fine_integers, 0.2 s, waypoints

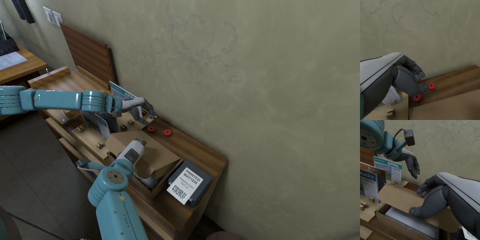R 498 -17 154, 12 54 -83, 97 13 22, 43, tips 15 19 125, 21 76 125, 4 77 126. L 648 66 153, 31 -43 -85, -94 -27 -21, 20, tips 15 -29 124, 21 -64 126, 4 -64 126. Base. Camera 350 -372 700, 51 47 -72, 72 -70 6
49759,-1706,15424,-17614,-21459,-7453,4302,1490,1860,12465,2111,7603,12523,417,7722,12550,64789,6612,15282,22539,-17928,8021,2010,1541,-2930,12420,2079,-6448,12552,390,-6432,12551,0,0,0

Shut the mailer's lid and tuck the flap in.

49028,-1823,14405,-17684,-21665,-8030,4260,1486,1761,12462,2109,7618,12543,370,7464,12486,67565,5097,11377,21784,-18776,6193,2003,1568,-2973,12411,2076,-6464,12548,392,-6438,12548,4,-3,-1
